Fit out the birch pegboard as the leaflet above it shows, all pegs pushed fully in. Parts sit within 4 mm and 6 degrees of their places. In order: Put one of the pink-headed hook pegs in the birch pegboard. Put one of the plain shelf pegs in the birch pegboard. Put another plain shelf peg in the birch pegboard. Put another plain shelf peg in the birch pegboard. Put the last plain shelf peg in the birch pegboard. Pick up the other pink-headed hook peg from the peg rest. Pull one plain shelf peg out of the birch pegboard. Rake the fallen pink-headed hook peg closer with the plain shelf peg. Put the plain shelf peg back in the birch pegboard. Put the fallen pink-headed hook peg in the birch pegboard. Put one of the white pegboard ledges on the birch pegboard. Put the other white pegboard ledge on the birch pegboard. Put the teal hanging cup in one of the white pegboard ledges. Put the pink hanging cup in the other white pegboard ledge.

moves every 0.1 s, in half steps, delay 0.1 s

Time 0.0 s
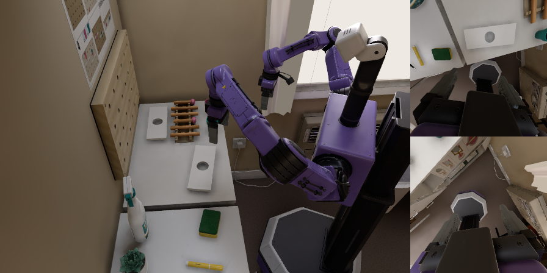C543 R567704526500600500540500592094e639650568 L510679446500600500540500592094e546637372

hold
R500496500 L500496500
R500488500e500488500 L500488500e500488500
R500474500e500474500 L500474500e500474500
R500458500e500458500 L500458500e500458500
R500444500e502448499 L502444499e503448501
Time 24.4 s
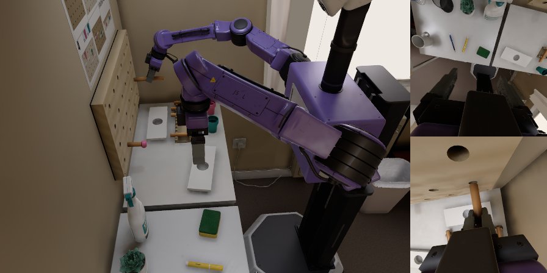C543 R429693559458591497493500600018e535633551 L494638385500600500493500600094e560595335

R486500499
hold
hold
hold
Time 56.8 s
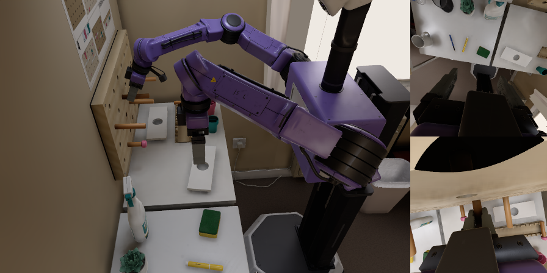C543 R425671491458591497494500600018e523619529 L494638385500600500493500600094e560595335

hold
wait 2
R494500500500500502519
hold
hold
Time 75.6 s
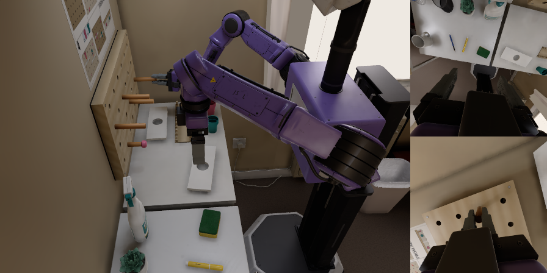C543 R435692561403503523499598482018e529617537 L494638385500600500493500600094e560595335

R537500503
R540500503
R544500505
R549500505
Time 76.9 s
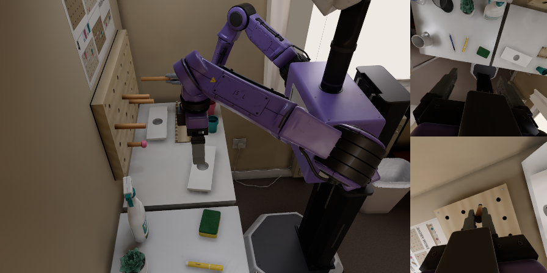C543 R451692562403503523499598482018e534612540 L494638385500600500493500600094e560595335

B476500500
B460500500
B449500500
B446500500
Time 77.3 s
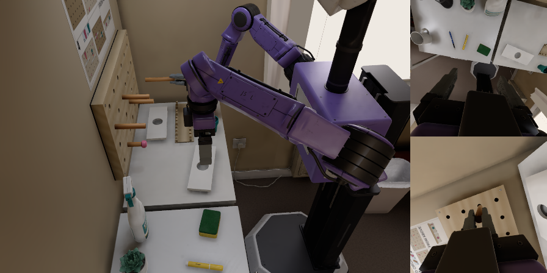C543 R461693563403504524500598482018e548612540 L504638386501600500493500600094e574595336

B451500500
B462500500
B479500500
hold
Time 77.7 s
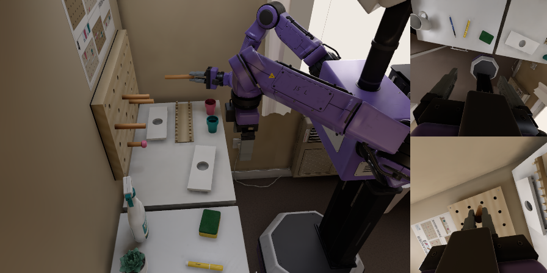C543 R482691564403503523499598482018e564612542 L524637387499600500493500600094e590595337

hold
hold
hold
hold
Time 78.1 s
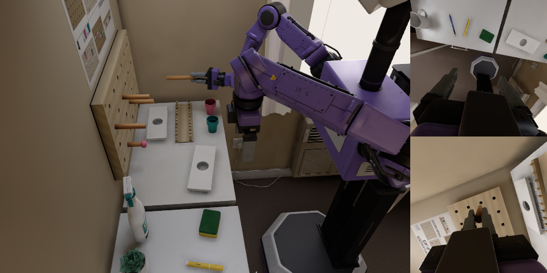C543 R480692564403504523500598482018e564612541 L523638387500600500493500600094e590595337

R520500503500500497500 L503482500500500506500
R534504509500502492500 L493466498500500511500
R563508516500502486500 L487440498498500518500
R589508522502502482500 L489422500498500524500
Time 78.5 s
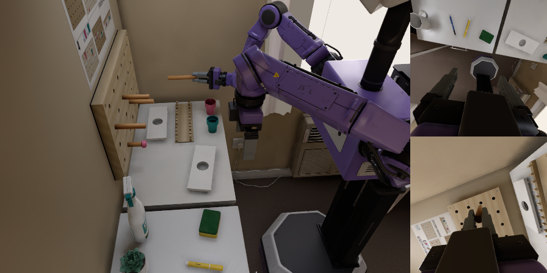C543 R483692565403505524501598482018e565611542 L523636387498600500493500600094e591595337

R613510530500502477500 L492406500497500528500e523482509
R625512534502504473500 L489400500497500531500
R633514536500504472500 L487400498497500531500
R635514536502504470500 L484400498497500531500
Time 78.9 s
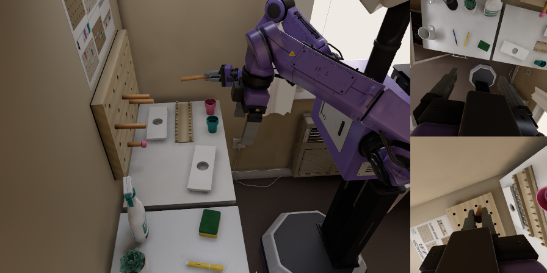C543 R502694569405519525515597483018e572602541 L521620387481598499493500600094e596591339

R635516536502504470500 L484400498498500530500e508492509
R638520536502504470500 L486398500498500533500e501496507
R634534534502504470500 L486398497498500533500e500494508
R630548533502504470500 L484398496498500533500e507488516
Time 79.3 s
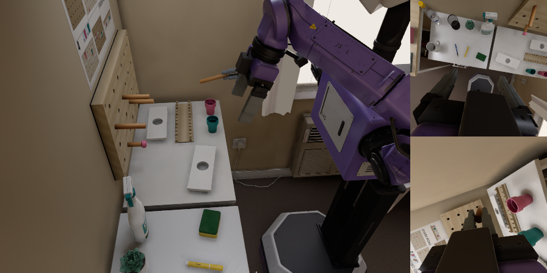C543 R522697574409532527529594483018e576597538 L519605387466594498494500600094e597589341

R617570528502504470500 L484396498497500531500e504486518
R606592525502504473500 L486396500497500531500e494490517
R582612518502504476500 L487396501497500531500e491492520
R562628512502502479500 L486398500497500531500e494490523
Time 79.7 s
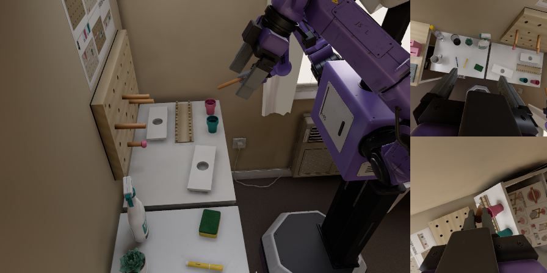C543 R542706579416546529543589483018e576600542 L516588386450586497494500600094e597587344

R537636503500502483500 L486400500498500530500e498488527
R521638499500500486500 L487406498498500530500
R511638494499500487500 L490420498500500525500
R507636496499500487500 L493440499497500520500
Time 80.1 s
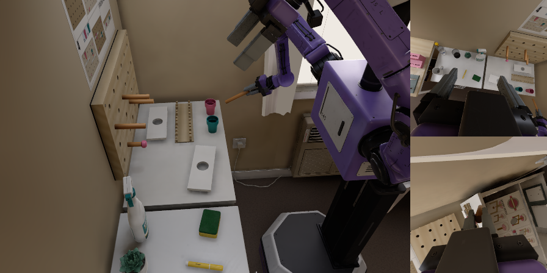C543 R550731580422555530552583483018e578621559 L514569386435575496494500600094e597585349

R504628493499500490500 L494464500498500513500
R503612494500500492500
R504586496499502493500 L499494499
R503560497
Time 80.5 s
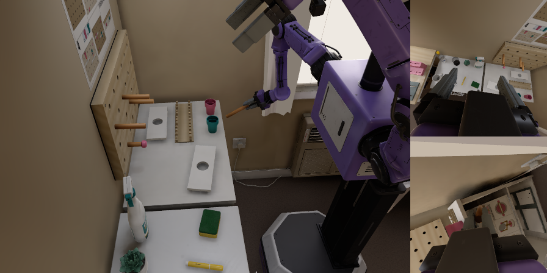C543 R551752579425559530557581483018e586637568 L513563386429571495494500600094e597584350

R501534499499500496500
hold
hold
hold
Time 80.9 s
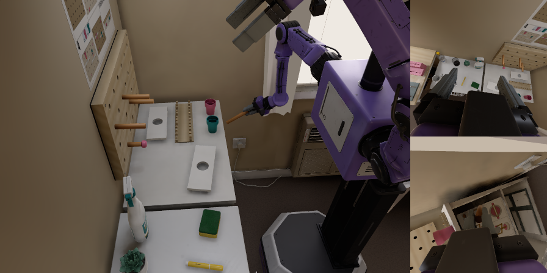C543 R551758579426561530558579482018e589641569 L513563386429571496494500600094e597584350

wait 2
R501502499 L500502500
R500508500e503510500 L500508500e497508500
R500516500e501518501 L500516500e497518500
R500526500e500528500 L500528500e497530503
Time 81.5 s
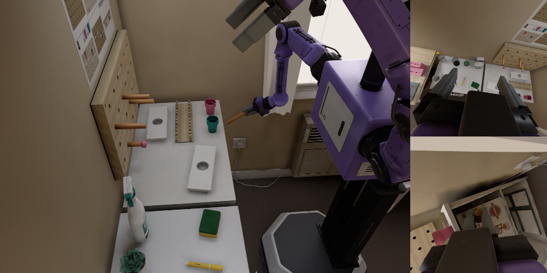C543 R551759579427561530559579482018e590641569 L513563386429571496494500600094e597584350

R500536500e499538499 L499538499e499538501
R500546500e500548500 L499548499e500546500
R500556500e506558503 L500556500e501552496
R500566500e514568506 L501564499e503556492
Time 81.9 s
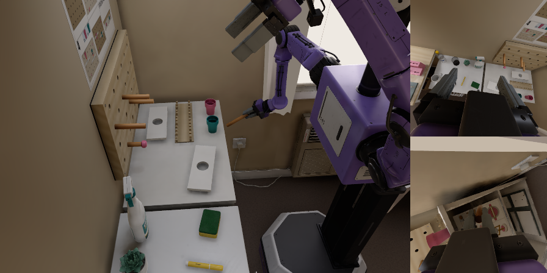C543 R551764579426561530558579482018e590647569 L513569386429571496494500600094e597590350

R501566499e511568506 L501564499e501558493
R500560500e504562501 L501560499e500558497
R500556500e500558500 L500558500e500558500
R500554500e497556500 L500558500e499556501
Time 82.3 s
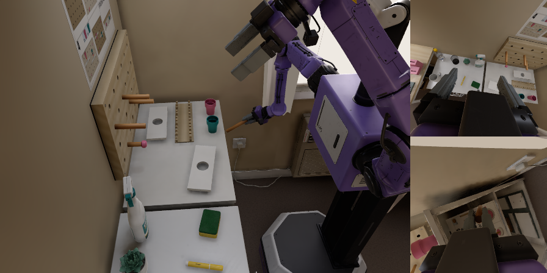C543 R551775579426561530558579482018e592658570 L513579386429570495494500600094e597599349

R500556500e500558500 L500558500e499556501
R500556500e500558500 L500556500e500556500
R500554500e499556499 L500554500e499554501
R500554500e500556500 L500554500e500554500
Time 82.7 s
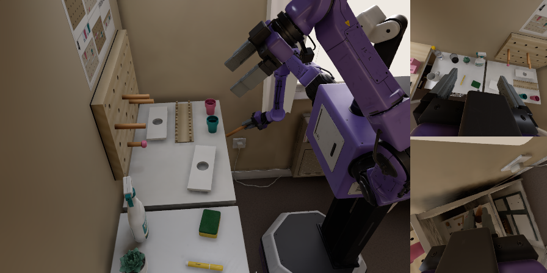C543 R551784579426561530559579482018e592667570 L513589386429571495494500600094e597609349

R500552500e499554499 L500554500e500554500
R500552500e499554499 L501552499e499554501
R500554500e500556500 L501554499e500554500
R500554500e500556500 L501554499e499554501
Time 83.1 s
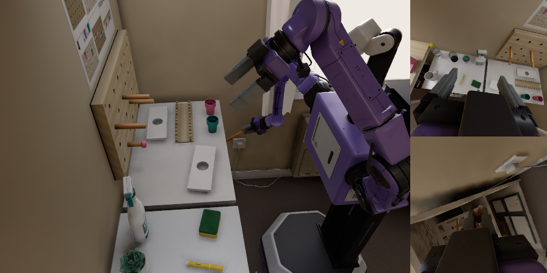C543 R551794579426561530559579482018e591678570 L513599386429570495494500600094e597620349

R500556500e500558500 L500556500e500554500
R500554500e499554499 L500554500e499554501
R500554500e500556500 L500556500e500554500
R500554500e501556501 L500556500e500554500
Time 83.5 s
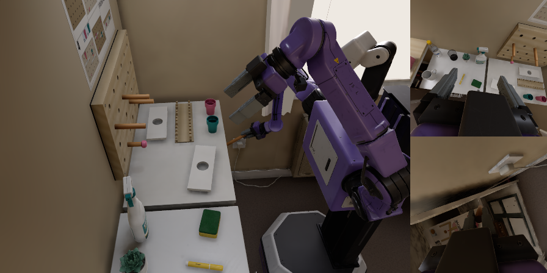C543 R551803579426561530558579482018e591685570 L513607386429571496494500600094e597627349

R500552500e499554499 L500554500e500554503
R500556500e500558500 L500556500e500556500
R501554499e499556499 L500554500e499556501
R500556500e500558500 L500556500e500556500
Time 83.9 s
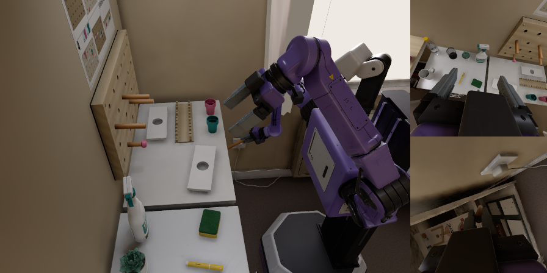C543 R551813579426561530558579482018e592697570 L513617386429571496494500600094e597638349

R500554500e500556500 L501554499e500556500
R499554499e497556500 L501554499e500554503
R500554500e499556499 L501556499e500556500
R501556499e500558500 L499556499e500556500
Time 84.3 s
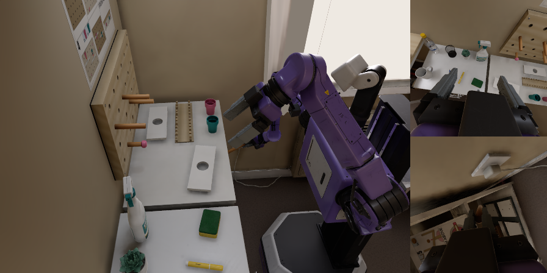C543 R551822579426561530558579482018e591706570 L513626386429571496494500600094e597648349

R500554500e499556499 L499554499e499554501
R500548500e492550497 L500548500e499552507
R500538500e486538494 L500538500e497548511
R500526500e487528496 L500528500e497536511
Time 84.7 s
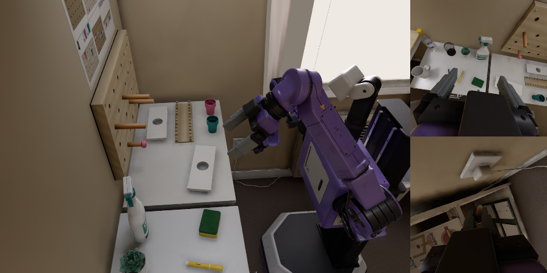C543 R551830579426561530558579482018e591713570 L513634386429571496494500600094e597654349

R500516500e494520497 L500516500
hold
hold
hold
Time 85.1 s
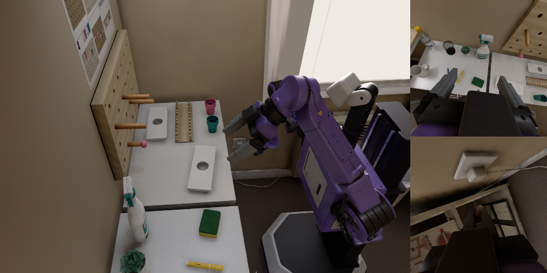C543 R551833579426561530559579482018e589716569 L513638386429571496494500600094e597659351

hold
R500502500 L500504500
R500510500e501512501 L500512500e500508497
R500522500e500522500 L500522500e500520497
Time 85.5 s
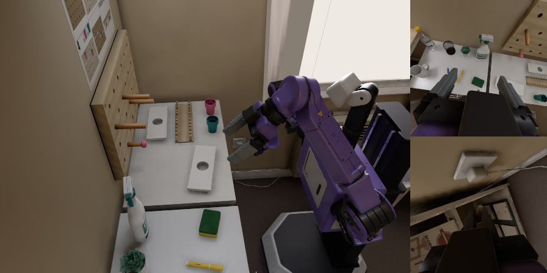C543 R551833579426561530558579482018e590716569 L513638386429571496494500600094e597659351

R501534499e500536500 L500534500e500534500
R501546499e500548500 L500546500e500546500
R500558500e506558503 L500558500e501554496
R500568500e514570506 L501568499e503558489
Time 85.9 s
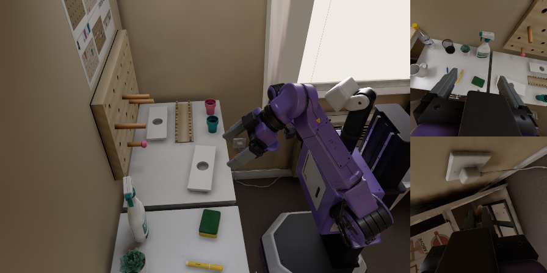C543 R551841579426561530558579482018e590723569 L513645386429571496494500600094e597666350

R500564500e510566504 L501564499e503558492
R500558500e504560501 L500560500e500556497
R500554500e499554499 L500554500e499554501
R500554500e500556500 L500556500e499554501
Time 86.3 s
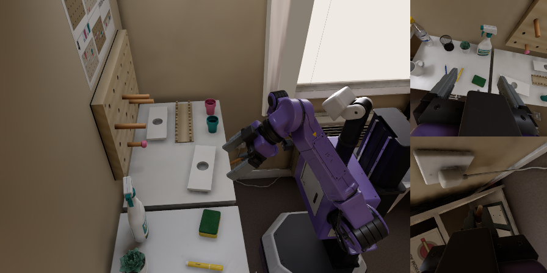C543 R551850579426561530558579482018e591732570 L513654386429570496494500600094e597673349

R500556500e501558501 L500556500e500556500
R500556500e501558501 L500558500e500556500
R500554500e497556500 L500554500e499556501
R500554500e500556500 L500554500e499556501
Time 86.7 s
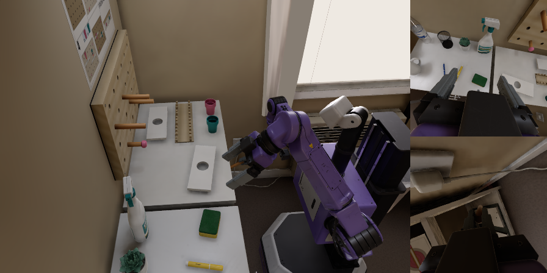C543 R551859579426561530559579482018e592741570 L513664386429571496494500600094e597683349

R500556500e500556500 L501556499e500556500
R500556500e500558500 L501558499e500556500
R500556500e500558500 L501558499e500556500
R500554500e497556500 L500556500e499556501
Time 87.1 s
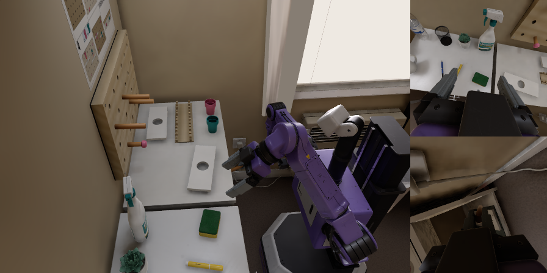C543 R551869579426561530558579482018e592750570 L513673386429571495494500600094e597692349

R500556500e500558500 L500556500e499556501
R500556500e500558500 L500556500e499556501
R500556500e500558500 L500556500e499556501
R500556500e499556499 L500556500e499556501
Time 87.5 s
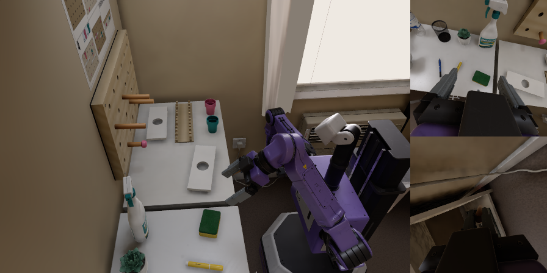C543 R551878579426561530558579482018e591759570 L513683386429571495494500600094e597701349

R500556500e499558499 L500556500e500556500
R500554500e497556500 L499554499e500554503
R500546500e490548496 L500546500e499552507
R500534500e486536494 L500536500e497544511
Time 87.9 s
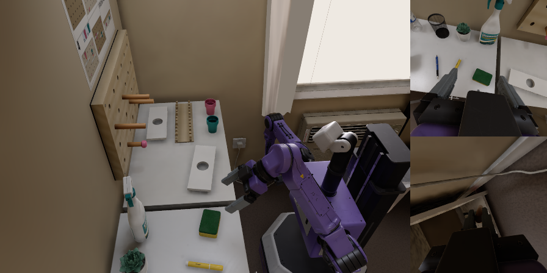C543 R551888579426561530559579482018e591771570 L513693386429571495494500600094e597713349

R500522500e490524496 L500522500e497530508
Re496510499
hold
L501502499
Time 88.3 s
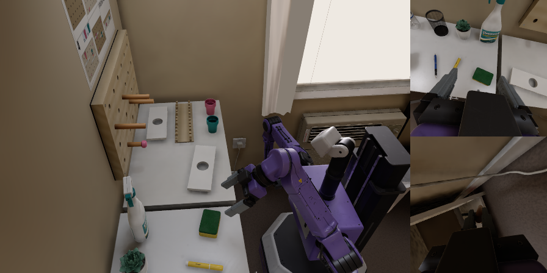C543 R551891579426561530558579482018e589773569 L513695386429571496494500600094e597716350

hold
hold
hold
R497504506500506500500
R493510513500512500500
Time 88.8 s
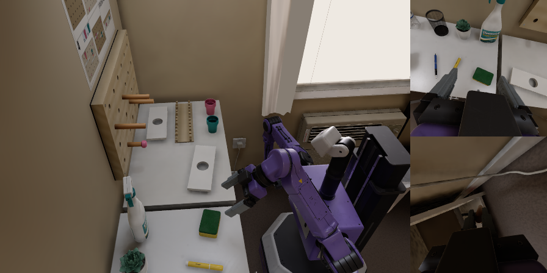C543 R551891579427561530559579482018e590773569 L513695386429571496494500600094e597716350

R486518522500522497500
R480524531500530497500
R476528538500534497500
R474530539500536497500
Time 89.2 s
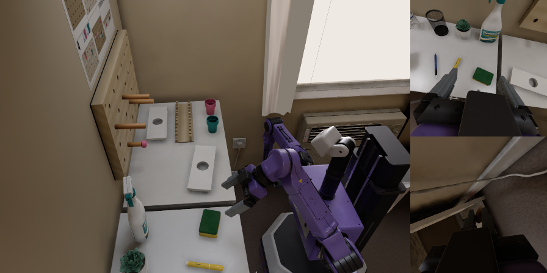C543 R549893582430562537557579477018e592776570 L513695386429571496494500600094e597716350

R471530536500530497500e568552512
R471528539500524497500
R471526539
R465520542
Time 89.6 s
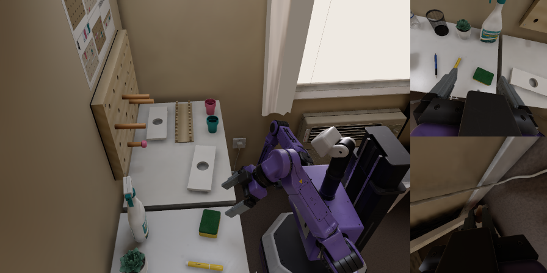C543 R544898586439563548554577466018e603784572 L513695386429571496494500600094e597717350

R466518536504498499500
R469512528503492500500
R466510525500486500500 L499500501
R462510524496482501500
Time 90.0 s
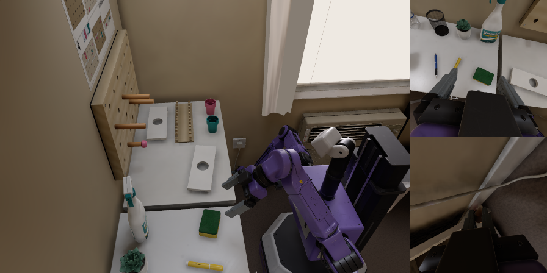C543 R539900590442562552553578466018e615795572 L513695385429571496494500600094e597717350

R500504500500500500500 L499500504
hold
hold
hold
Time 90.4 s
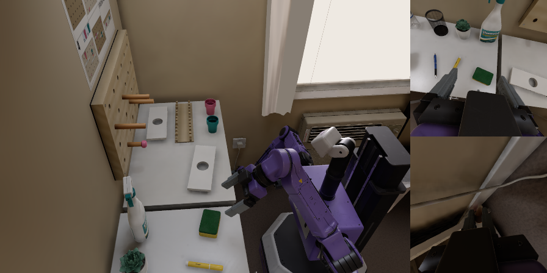C543 R539901590441563552553578466018e616795572 L513695386429571496494500600094e597717350

hold
hold
Re490494501
R499500499e477488503
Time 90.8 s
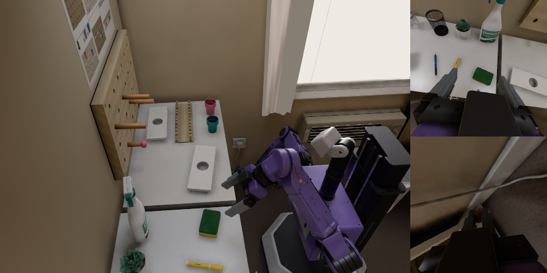C543 R539901590442563552553578466018e616796572 L513695386429571496494500600094e597717350

Re469486502
Re469482502
hold
Re479486501
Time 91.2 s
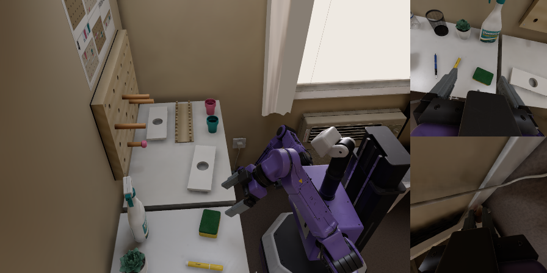C543 R539901590441562552553578466018e611793572 L513695386429571496494500600094e597717350

R501500501
hold
hold
hold
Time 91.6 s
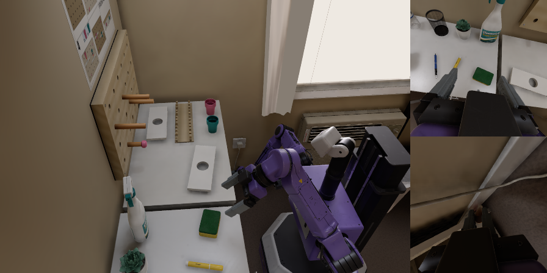C543 R539901590441562552553578466018e609792572 L513695386429571496494500600094e597717350

hold
R501498501
R503486506
R501466510501502501500
R500448508
R499442501501500499500e441420499 Le499500501
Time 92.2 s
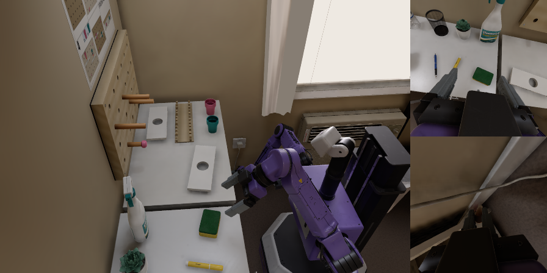C543 R539899590441562552552578466018e608790572 L513695386429571495494500600094e597717350

R497450494e436426495
R496468493501498499500 L500500500
hold
L499500501
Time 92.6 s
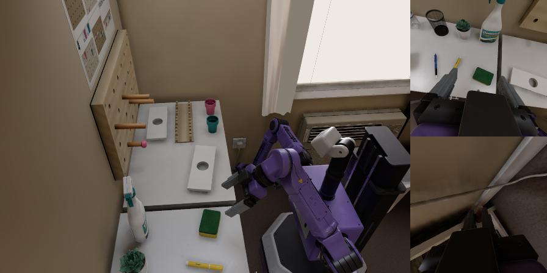C543 R539891590441562552553578466018e598778572 L513695386429571496494500600094e597717350

R499498499
L500500497
hold
hold
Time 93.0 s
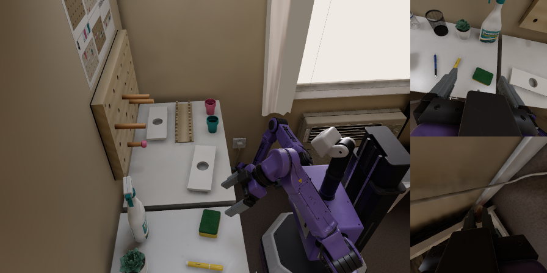C543 R539891589441562552553578466018e598778572 L513695386429571496494500600094e597717350

Re486496497
Re470490493
Re453484487
Re439482481
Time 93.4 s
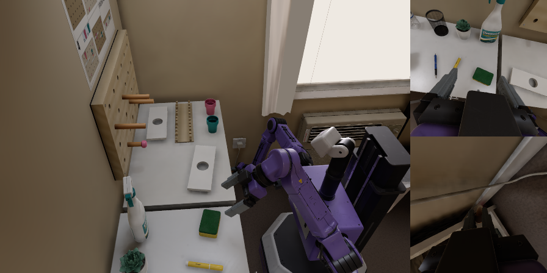C543 R539891589441562552553578466018e596777571 L513695386429571496494500600094e597717351

Re430482474
Re430482471
hold
R499500499e469494485
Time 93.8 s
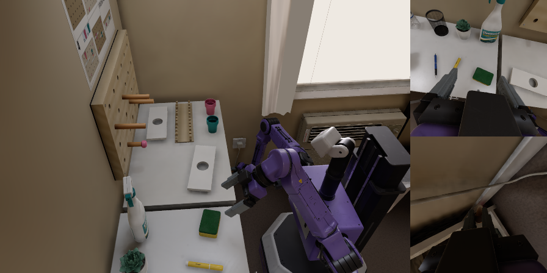C543 R539891589441562552553578466018e584774567 L513695386429571496494500600094e597717351

hold
hold
hold
R500502500500498500500
